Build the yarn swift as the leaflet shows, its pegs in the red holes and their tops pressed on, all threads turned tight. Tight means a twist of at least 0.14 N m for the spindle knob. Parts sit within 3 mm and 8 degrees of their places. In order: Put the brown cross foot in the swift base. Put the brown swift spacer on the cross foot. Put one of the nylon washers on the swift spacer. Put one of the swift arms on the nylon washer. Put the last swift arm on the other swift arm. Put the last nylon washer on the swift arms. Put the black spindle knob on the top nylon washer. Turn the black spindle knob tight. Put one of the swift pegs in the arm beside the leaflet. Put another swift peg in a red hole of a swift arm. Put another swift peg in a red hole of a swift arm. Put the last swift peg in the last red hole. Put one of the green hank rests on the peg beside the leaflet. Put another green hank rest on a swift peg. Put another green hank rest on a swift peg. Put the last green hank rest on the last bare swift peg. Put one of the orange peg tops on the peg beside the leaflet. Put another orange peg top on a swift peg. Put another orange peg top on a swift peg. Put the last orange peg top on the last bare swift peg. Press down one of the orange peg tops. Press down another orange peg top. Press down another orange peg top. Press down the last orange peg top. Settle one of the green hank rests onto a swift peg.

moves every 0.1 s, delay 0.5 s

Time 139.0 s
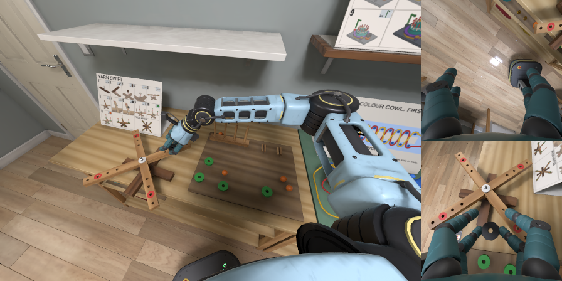C546 R454601341436577507512500599043t519471631i519530631m481519632r481476633e561551322 L346576277500600500594500533112t519566631i519434631m481434631r481566631e374545210 E481546

R496514500e491506498
hold
R501502500
hold
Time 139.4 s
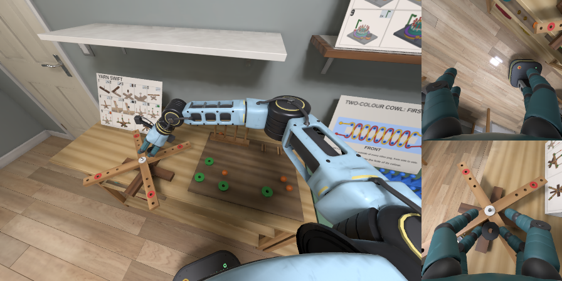C546 R434608342436577503504500600043t519471631i519530631m481519632r481476633e543557321 L347576277500600500594500533112t519566631i519434631m481434631r481566631e375545209 E481546

hold
hold
hold
hold
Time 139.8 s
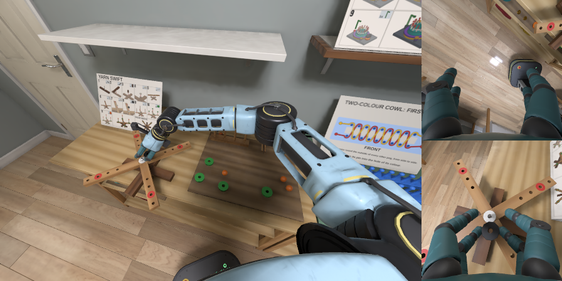C546 R432612342435576503505500600043t519471631i519530631m481519632r481476633e541558321 L347576277500600500594500533112t519566631i519434631m481434631r481566631e374545209 E481546

R503499499
hold
hold
hold
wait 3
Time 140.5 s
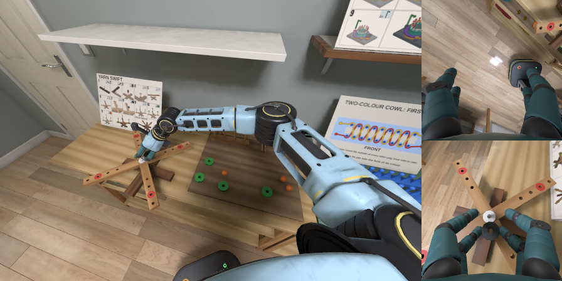C546 R432612342435576503505500600043t519471631i519530631m481519632r481476633e541558321 L347576277500600500594500533112t519566631i519434631m481434631r481566631e374545209 E481546

hold
R494499499
R486499499
R479499498
R478500498
R483502498
R491505499
R497504500
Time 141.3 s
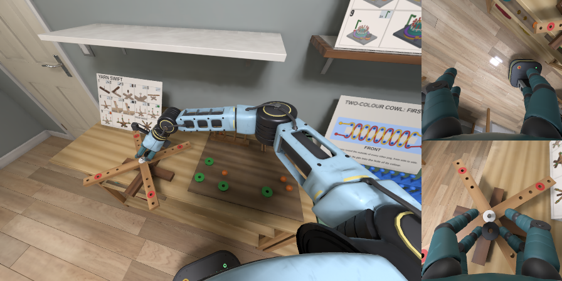C546 R431612342435576503505500600043t519471631i519530631m481519632r481476633e539558320 L347576277500600500594500533112t519566631i519434631m481434631r481566631e374545209 E481546

hold
hold
hold
R501500499
